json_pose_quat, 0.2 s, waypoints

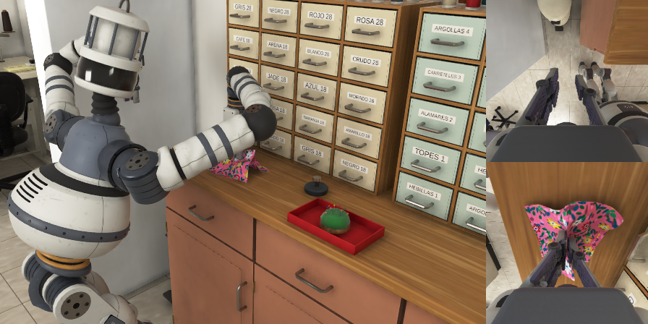R 436 -104 915, -1 0 -100, 100 6 -1, 2. L 319 300 1030, 0 0 -100, 0 -100 0, 30. Camera -454 -1087 1462, 62 67 -40, 73 -68 0
{"right": {"position": [0.436, -0.104, 0.915], "rotation": [0.003, -0.686, -0.727, 0.005], "gripper": 0.002}, "left": {"position": [0.319, 0.300, 1.030], "rotation": [0.001, -1.000, 0.000, -0.001], "gripper": 0.030}}

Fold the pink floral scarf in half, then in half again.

{"right": {"position": [0.438, -0.092, 0.940], "rotation": [0.003, -0.688, -0.726, 0.005], "gripper": 0.004}}
